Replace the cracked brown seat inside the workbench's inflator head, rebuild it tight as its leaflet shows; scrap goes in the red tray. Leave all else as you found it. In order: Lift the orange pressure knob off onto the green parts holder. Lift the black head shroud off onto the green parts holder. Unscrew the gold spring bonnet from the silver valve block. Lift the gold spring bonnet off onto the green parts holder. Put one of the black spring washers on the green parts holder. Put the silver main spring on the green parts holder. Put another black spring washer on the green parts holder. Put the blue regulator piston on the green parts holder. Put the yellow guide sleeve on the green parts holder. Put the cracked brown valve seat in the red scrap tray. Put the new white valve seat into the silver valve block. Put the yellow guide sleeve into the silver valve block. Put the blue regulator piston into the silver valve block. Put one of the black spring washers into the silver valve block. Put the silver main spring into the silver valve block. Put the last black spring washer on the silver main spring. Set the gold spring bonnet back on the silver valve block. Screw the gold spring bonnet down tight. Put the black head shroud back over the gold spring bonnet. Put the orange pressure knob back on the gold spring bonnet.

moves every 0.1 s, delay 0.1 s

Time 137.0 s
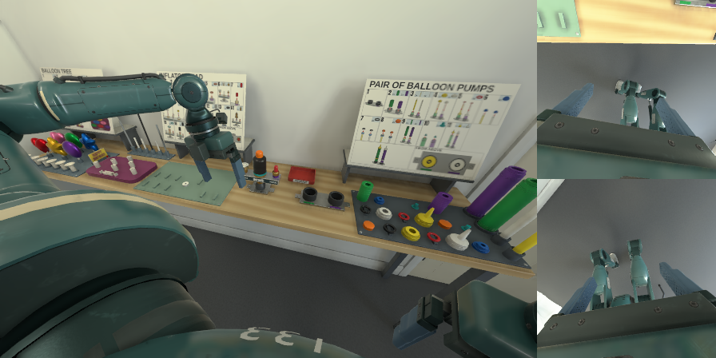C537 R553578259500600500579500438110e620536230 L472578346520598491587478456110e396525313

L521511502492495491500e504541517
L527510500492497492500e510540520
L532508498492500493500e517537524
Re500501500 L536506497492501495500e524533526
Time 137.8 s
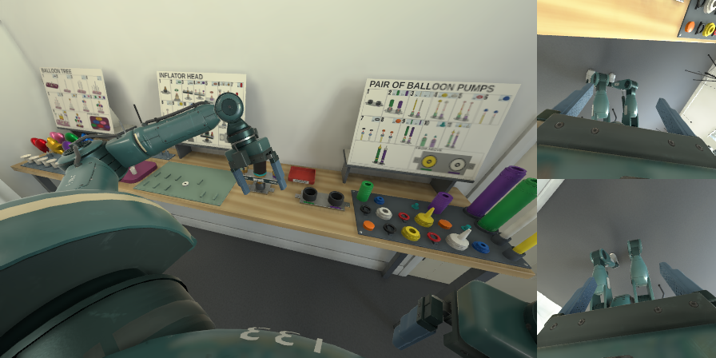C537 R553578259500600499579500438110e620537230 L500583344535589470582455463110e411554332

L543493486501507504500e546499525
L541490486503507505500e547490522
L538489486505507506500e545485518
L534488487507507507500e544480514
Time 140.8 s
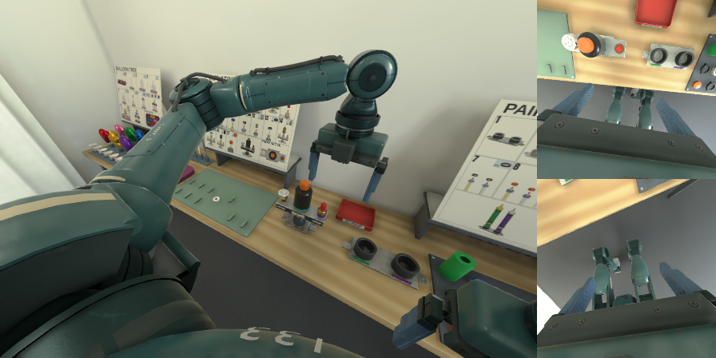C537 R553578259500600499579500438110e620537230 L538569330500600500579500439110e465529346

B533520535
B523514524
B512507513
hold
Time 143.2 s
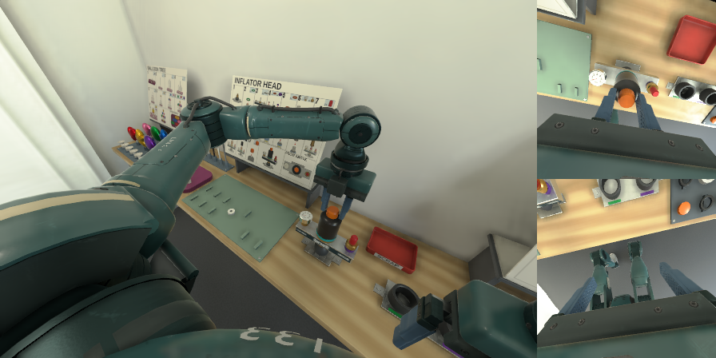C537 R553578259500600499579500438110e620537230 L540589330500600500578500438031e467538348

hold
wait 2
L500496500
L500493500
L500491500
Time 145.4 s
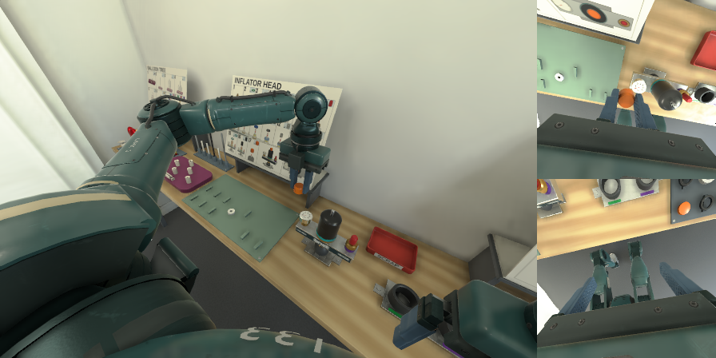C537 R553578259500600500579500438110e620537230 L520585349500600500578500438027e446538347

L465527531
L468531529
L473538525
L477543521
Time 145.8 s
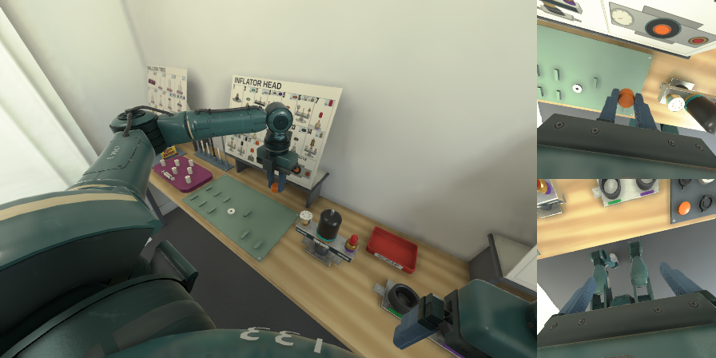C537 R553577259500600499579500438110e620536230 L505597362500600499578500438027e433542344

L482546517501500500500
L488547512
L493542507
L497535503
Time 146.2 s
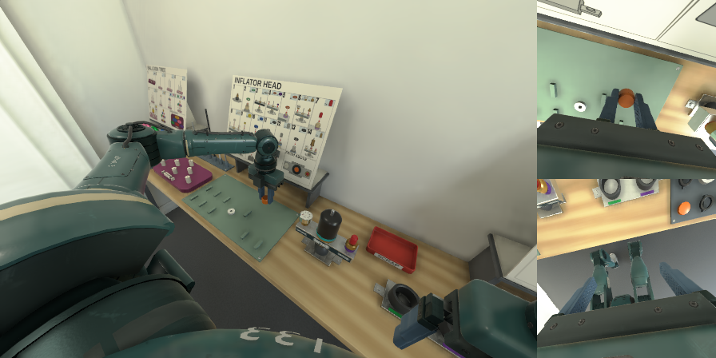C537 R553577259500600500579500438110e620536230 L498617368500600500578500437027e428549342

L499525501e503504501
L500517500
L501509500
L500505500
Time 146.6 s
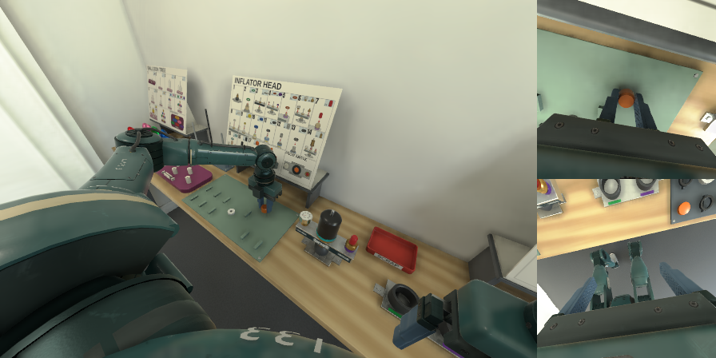C537 R553578259500600500579500438110e620537230 L498627369500600500578500437027e429552343

L500502500
hold
hold
L500500500
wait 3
L500500500500500500513
hold
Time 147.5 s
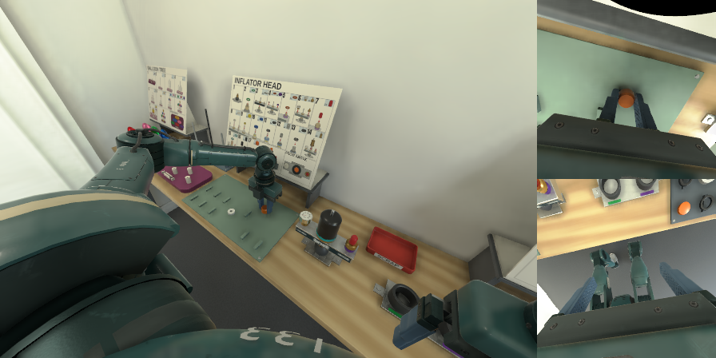C537 R553578259500600499579500438110e620537230 L498628369500600500578500437027e429553343

hold
hold
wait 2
L500496500
L500490499
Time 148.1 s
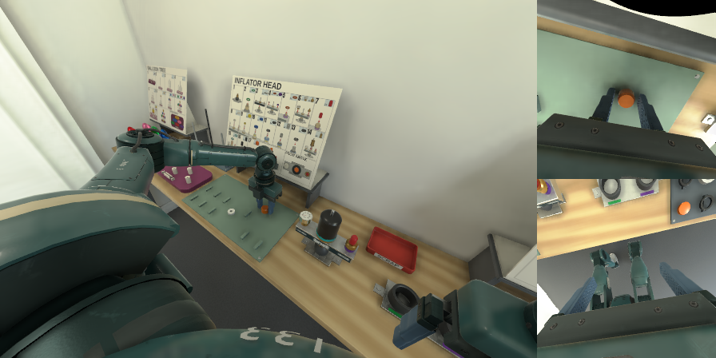C537 R553578259500600499579500438110e620537230 L498628369500600500578500437040e429553343

L500479498
L502469497500500500526
L507459494
L511454490
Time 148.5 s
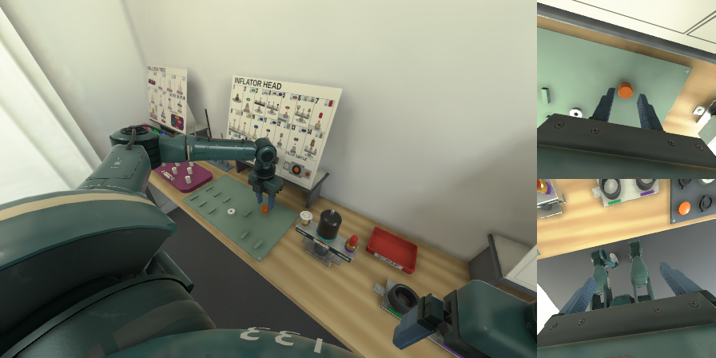C537 R553578259500600499579500438110e620537230 L498619368500600500578500437043e428550342

L517454485
L522457480e514485505
L527462475e521485507
L531467472e524485507
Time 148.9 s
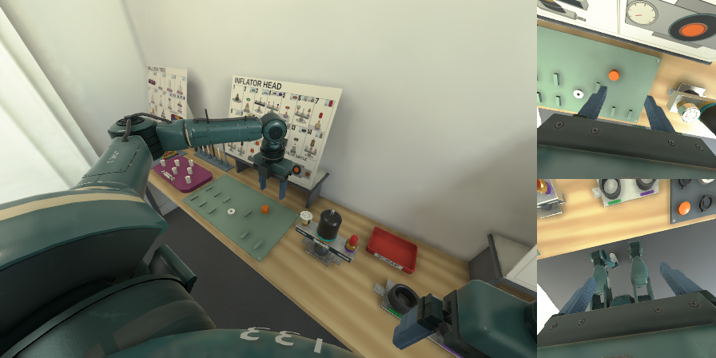C537 R553578259500600499579500438110e620537230 L505599362500600500578500437066e431545344

L534473470499500500500
L535478468
L537483467
L538488466
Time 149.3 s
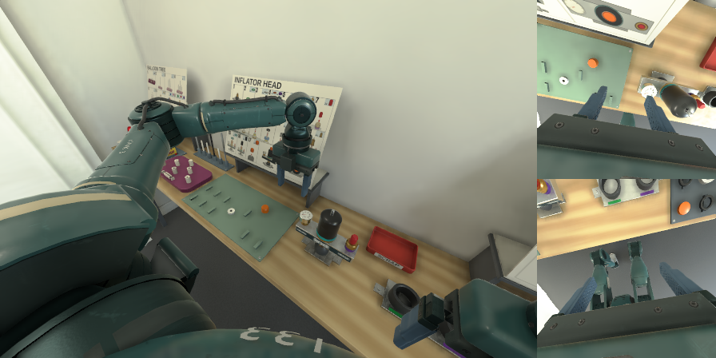C537 R553577259500600499579500438110e620536230 L519586349500600500578500438066e444538347

L537492467
L533496470
L527501475e528496499
L521507481e523497498
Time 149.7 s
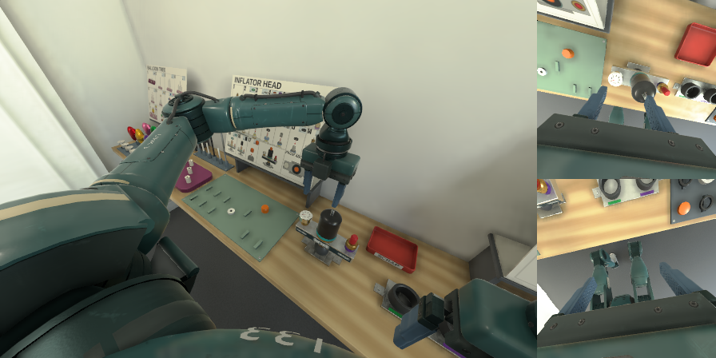C537 R553577259500600499579500438110e620536230 L535583335500600500578501438066e460536348

L512522490
L503535498
L500535501
L500527501
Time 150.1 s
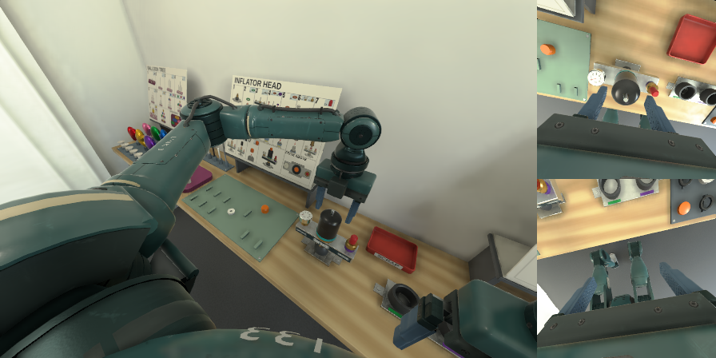C537 R553578259500600499579500438110e620536230 L540592329500600500578500438066e467539348

L500517500
L499509500
hold
L500501500
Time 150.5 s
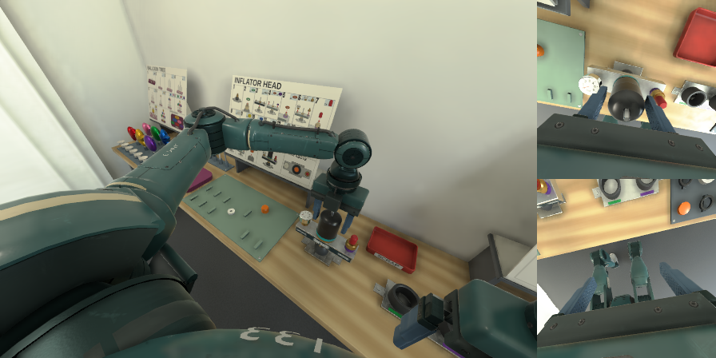C537 R553577259500600499579500438110e620536230 L540600330500600500578500438066e466543348

L500500500500500500474
hold
L500500500
hold
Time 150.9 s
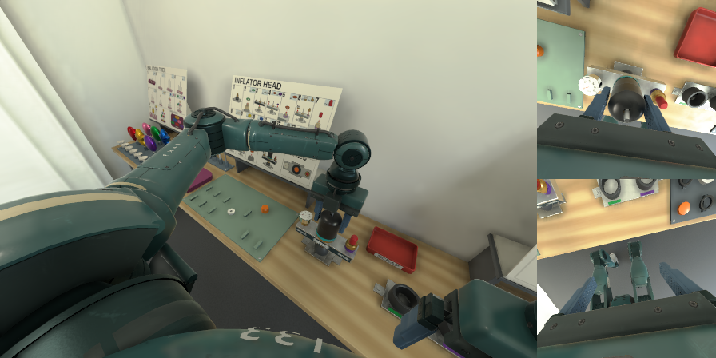C537 R553577259500600499579500438110e620536230 L540600329500600500578500437053e466543348

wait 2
L500497500
L500493500
L500491500
L499493500
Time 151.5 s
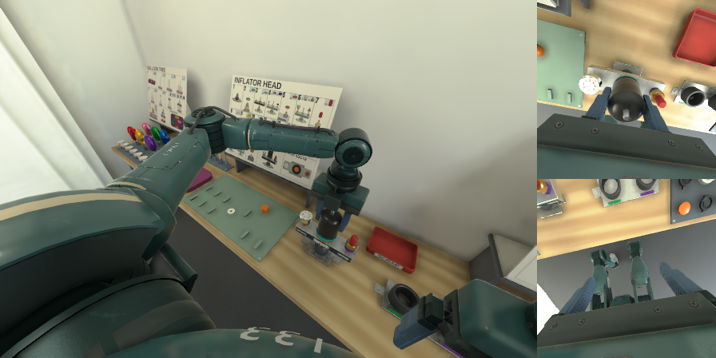C537 R553577259500600499579500438110e620536230 L540598329500600500578500438052e466543348

L500496500
L500496500
L500496500
L500497500
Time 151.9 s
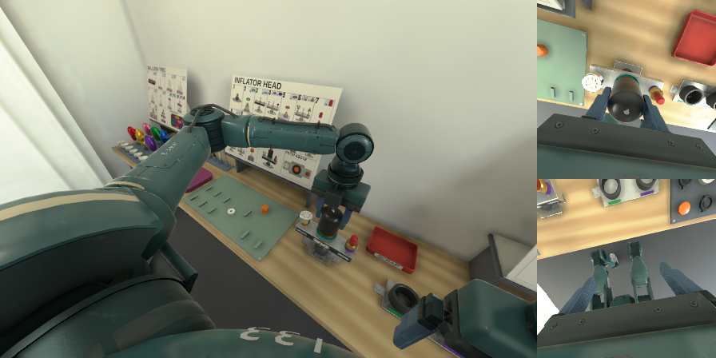C537 R553577259500600499579500438110e620536230 L540596330500600500578500438052e466542348

L500498500
hold
hold
hold
L500493500
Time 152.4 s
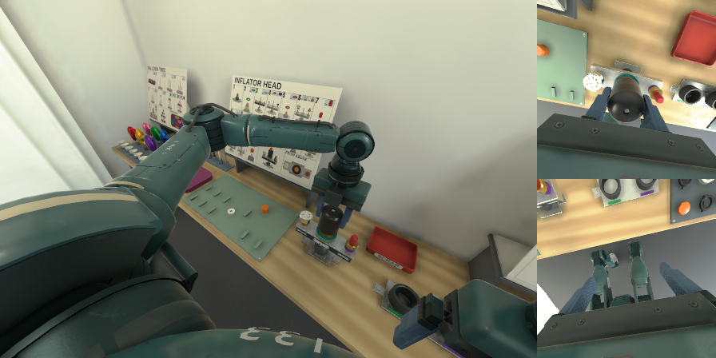C537 R553577259500600499579500438110e620536230 L540596330500600500578500438052e466541348

L500484500
L500474500
L500468500e501482498
L500465499
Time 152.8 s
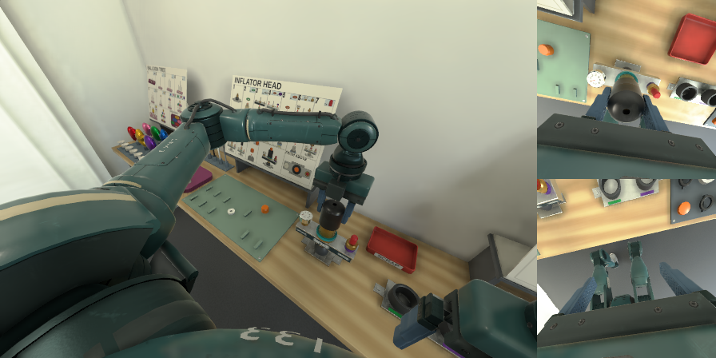C537 R553577259500600499579500438110e620536230 L540589330500600500578500438052e466539348

L498466500
L490477508
L481489517
L470497526
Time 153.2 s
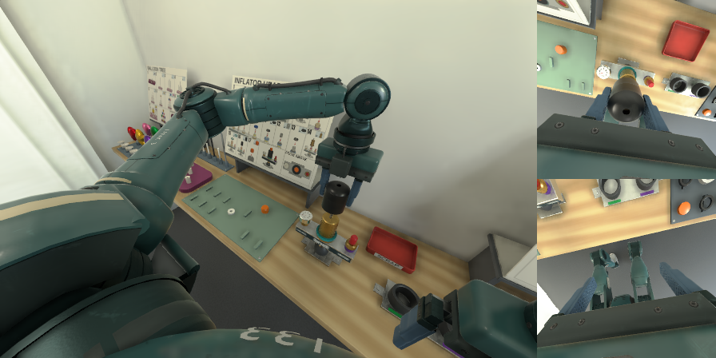C537 R553578259500600500579500438110e620537230 L538576331500600500578500438052e465532347

L462499532
L458502535e456505498
L458504535e457503495
L459505535
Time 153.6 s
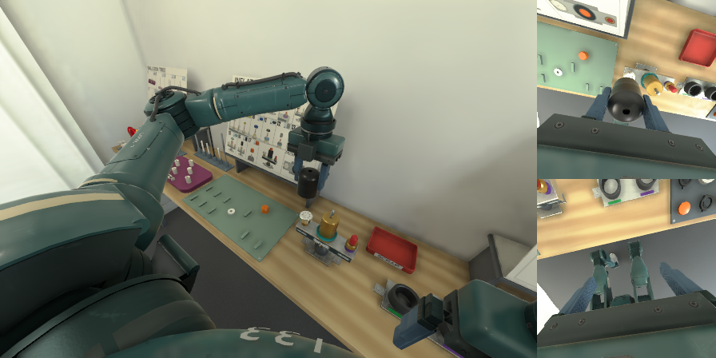C537 R553578259500600500579500438110e620537230 L523576344500600500578500438052e449534347

L459506535
L459508535
L459510535
L459512535
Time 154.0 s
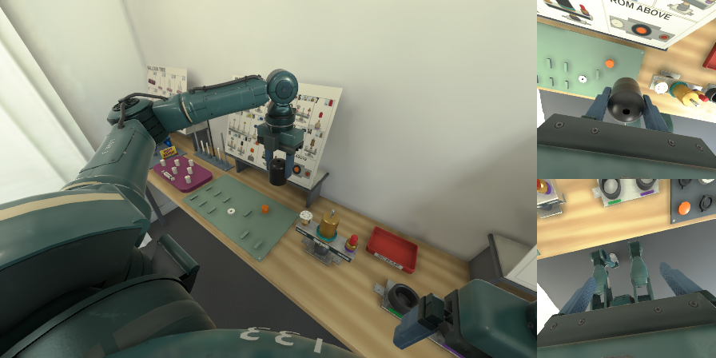C537 R553577259500600499579500438110e620536230 L506578359500600500578500438052e433538344

L460514534
L460516533
L461519533e481503490
L462523532501500500500
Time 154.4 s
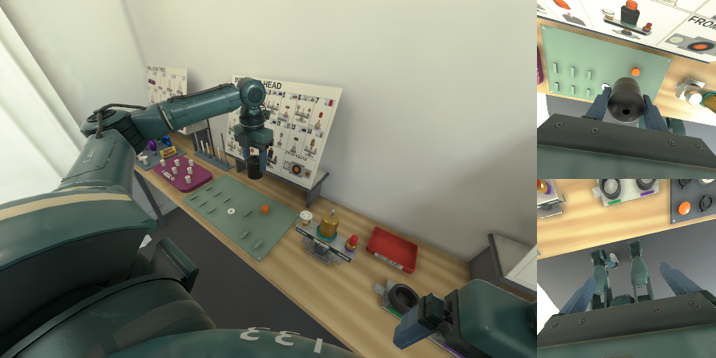C537 R553577259500600500579500438110e620536230 L488584374500600499578500438052e422542340

L464525531
L466531529
L470535526
L475540521
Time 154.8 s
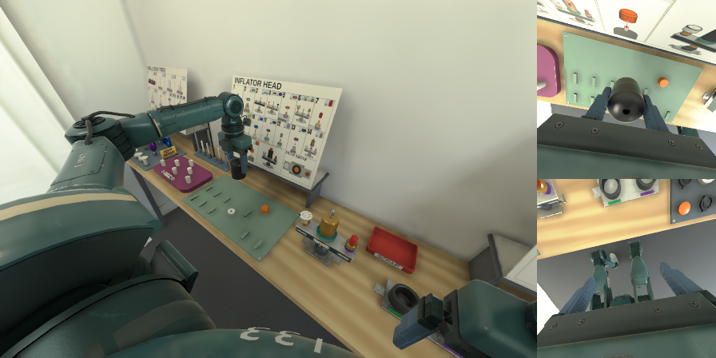C537 R553578259500600500579500438110e620536230 L472596388500600499578500437052e417544337

L481543516
L489541510
L495534505
L498524502
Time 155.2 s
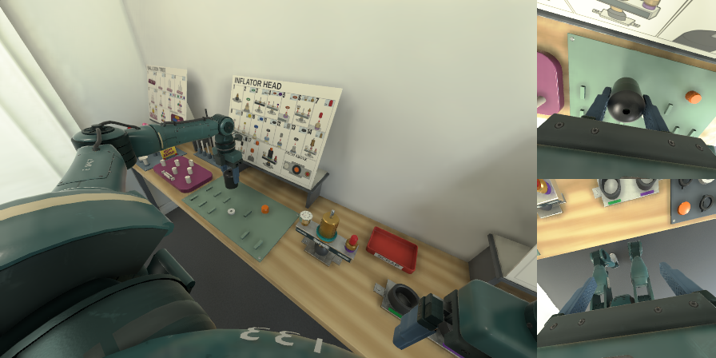C537 R553578259500600499579500438110e620536230 L464614395500600499578500437052e417548337

L499516501
L500510500
L501505500
L501502500
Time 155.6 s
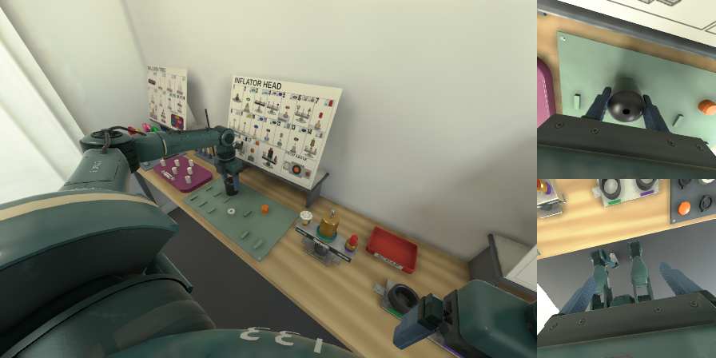C537 R553578259500600499579500438110e620536230 L463622396500600500578500437052e418551337

hold
hold
L500501500500500500514
hold
hold
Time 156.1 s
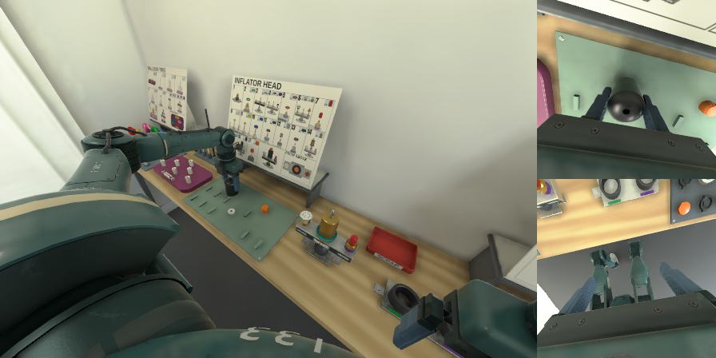C537 R553578259500600500579500438110e620536230 L463622396500600500578500437052e418551337

hold
hold
hold
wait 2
L500493500
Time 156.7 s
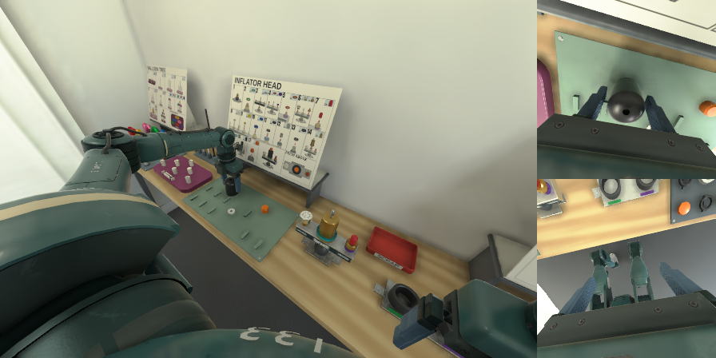C537 R553578259500600499579500438110e620536230 L463622396500600500578500437066e418551337

L500484500
L500475500
L501469499500501500500
L507462493500508500500e496489499
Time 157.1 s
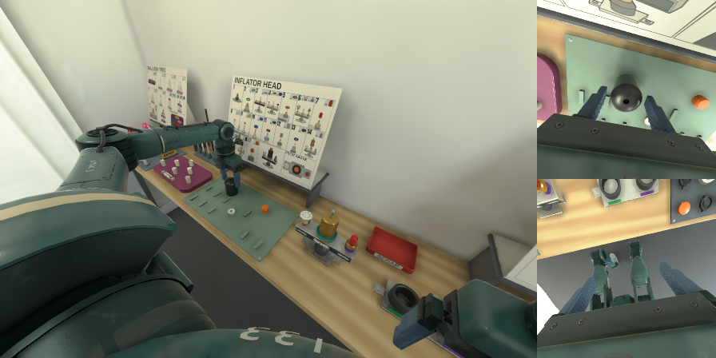C537 R553578259500600499579500438110e620536230 L463614396500600500578500437066e417549337

L515458487500515500489e498488499
L525462479500519500500e500491499
L532471473500519500500e504493502
L536477470500519500500
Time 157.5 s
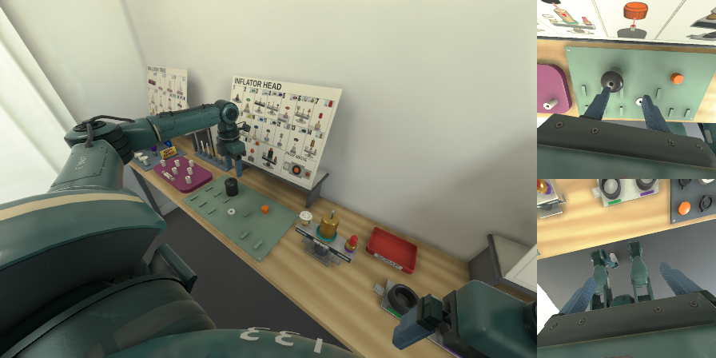C537 R553578259500600499579500438110e620537230 L471598389500600501562500421055e416545336

L537482469499519500500
L538486468499519500500
L540488467500519500500
L540490466500519500500
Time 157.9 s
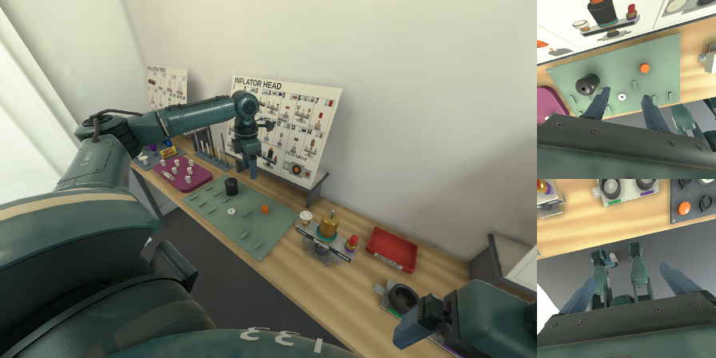C537 R553578259500600499579500438110e620536230 L487590375500600500537500407055e420543339

L540493466500519500500e522494510
L540495467499519500500e524492510
L540495466499520500500
L540497466500519500500
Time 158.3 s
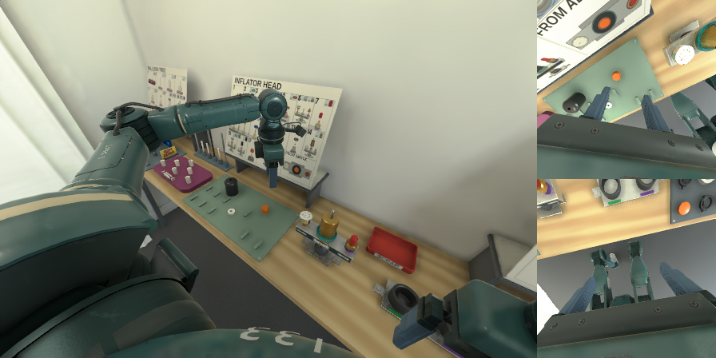C537 R553578259500600499579500438110e620537230 L505587360500600500509500400055e430541343

L540499466500519500500
L540501466499519499500
L540502466499519499500
L540504467500519500500e541497504
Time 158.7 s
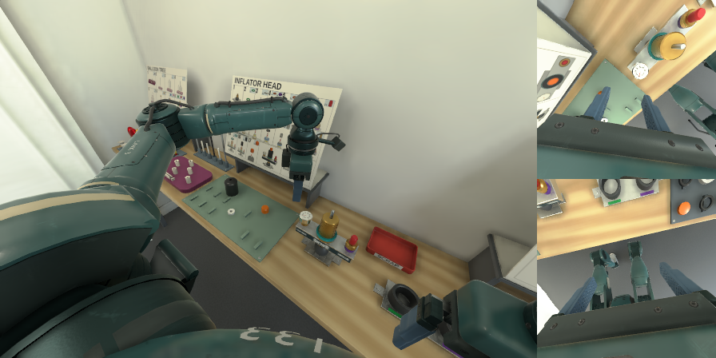C537 R553578259500600499579500438110e620537230 L522587345500600500480500402055e445540347

L540507468500519500500e541498502
L535511471500519499500e536502500
L527516477500519499500
L515521487500519500500
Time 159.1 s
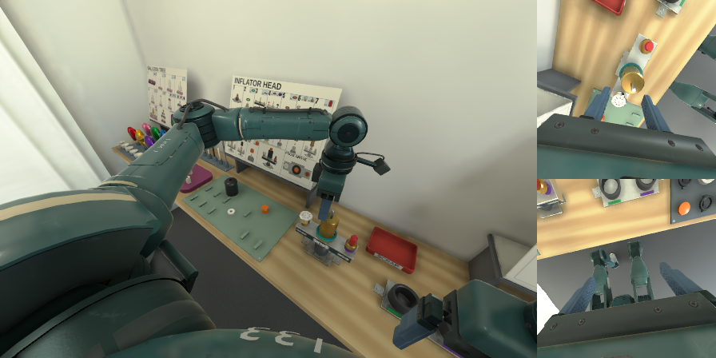C537 R553578259500600499579500438110e620536230 L538591332500600500452500412055e462540348

L505522497500518500500
L500516500500511499500
L499509501
L499504500500500500500
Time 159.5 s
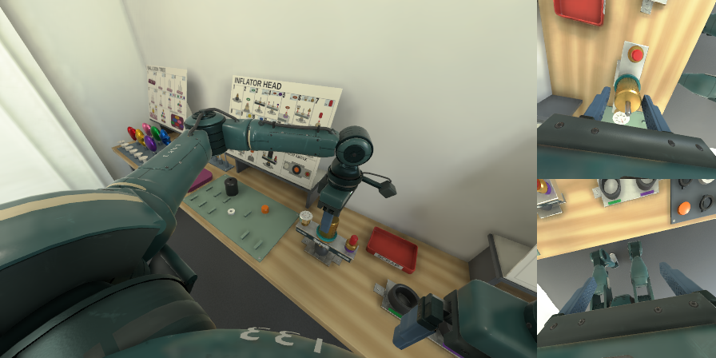C537 R553578259500600499579500438110e620537230 L540598329500600500435500424055e467544348

hold
L500500500500500500474
hold
hold
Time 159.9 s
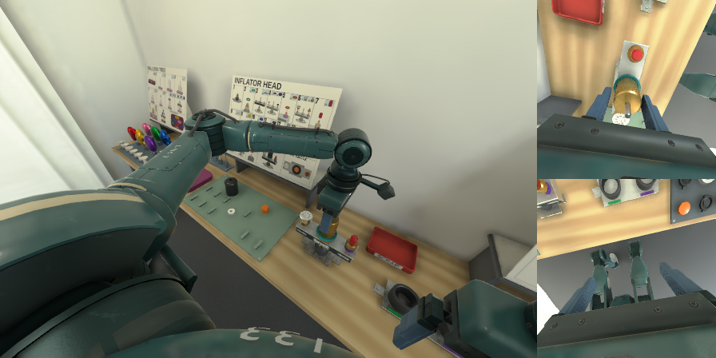C537 R553578259500600499579500438110e620537230 L540599330500600500435500424047e466544348

hold
hold
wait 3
L501500501500488500500
L501500501500476500500
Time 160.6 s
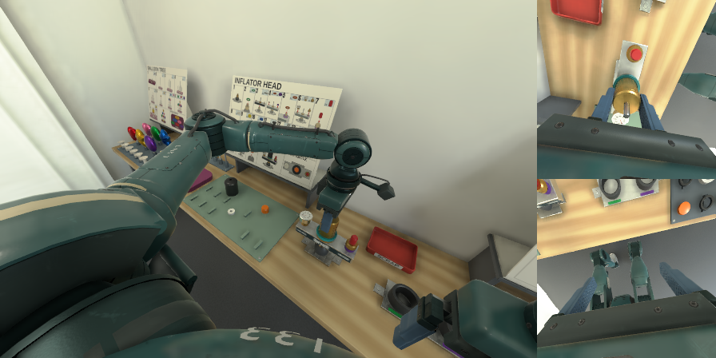C537 R553578259500600500579500438110e620537230 L540599329500600500435500424042e466544348

L501500501500462500500
L501500501500452500500e500498500
L501500502500448500500
L501499502500448500500
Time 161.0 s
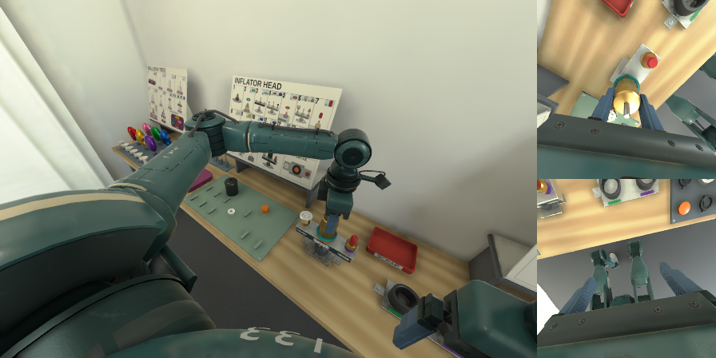C537 R553578259500600500579500438110e620537230 L540599329500600500480500402042e466545348

L501499502500447500500e500498500
L501499502499447500500
L501500502499448500500
L501500502499448500500e499498500
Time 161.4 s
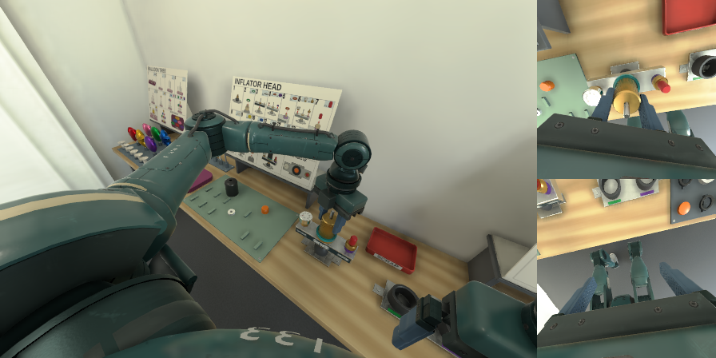C537 R553578259500600500579500438110e620537230 L540600329500600500554500416042e466545348

L501499502500448500500
L501499502500447500500
L501499502500447500500
L501499502500448500500e499496500
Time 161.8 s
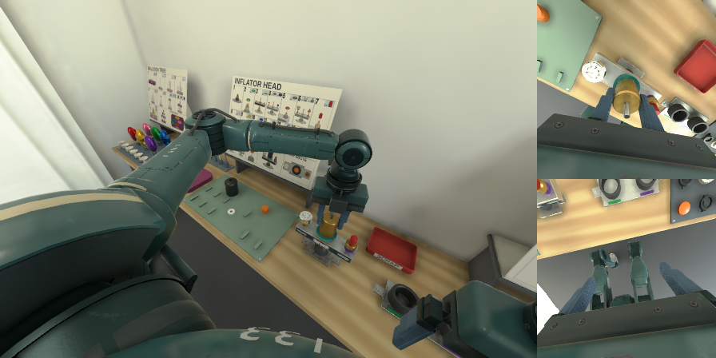C537 R553578259500600500579500438110e620537230 L540599329500600500597500477042e467544348

L501499502500448500500
L501499502500448500500
L501499502500448500500
L501499502499451500500
